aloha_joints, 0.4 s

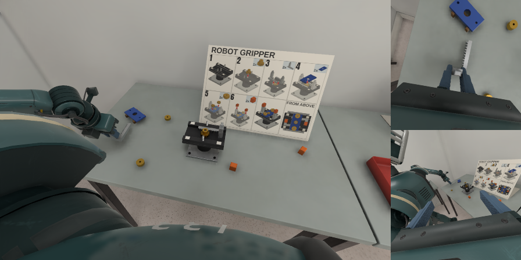R joints 1 54 48 119 -37 92 -32, 280 -302 363, 17 97 -19, 98 -18 -5, 110. L joints 66 116 -91 128 -115 48 46, 287 509 59, 36 16 -92, 39 -92 -1, 19. Torso joints 354. Base. Head 33 45. Camera 98 44 485, 60 38 -70, 54 -84 0
[1.150, 2.023, -1.596, 2.229, -2.008, 0.836, 0.811, 0.18, 0.011, 0.950, 0.836, 2.076, -0.649, 1.612, -0.552, 1.00, 0.354, 0.000, 0.000, 0.000, 0.571, 0.781]

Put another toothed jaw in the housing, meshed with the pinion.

[1.174, 1.966, -1.510, 2.251, -1.854, 0.869, 0.494, 0.10, 0.010, 0.948, 0.836, 2.077, -0.651, 1.613, -0.553, 1.00, 0.355, 0.000, 0.000, 0.000, 0.570, 0.781]
